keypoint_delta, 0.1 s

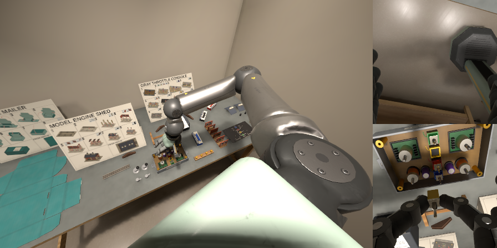R -86 602 365, -17 97 20, -93 -9 -36, 9, tips 0 -15 144, 23 77 145, 0 11 146, -23 79 145. L -546 359 -132, 0 100 0, 82 0 57, 126, tips 0 76 145, 23 -74 147, 0 -74 147, -23 -74 147. Base. Head -34 49. Camera 741, 0 75 66, 100 0 0

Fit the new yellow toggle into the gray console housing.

R501501501491499497507500503t500511496i500500500m500482492r500500500 L501500502499500499499499499 B491519496
